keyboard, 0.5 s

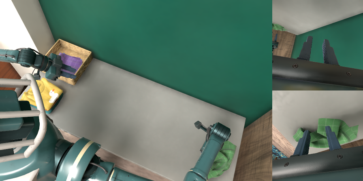R 367 1009 261, 6 100 -3, 57 -1 82, 36. L -254 888 573, 74 66 9, -13 0 99, 25. Base. Camera 1911, 4 88 48, 100 -5 0

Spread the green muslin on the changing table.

R> d9 f3 s9 q1
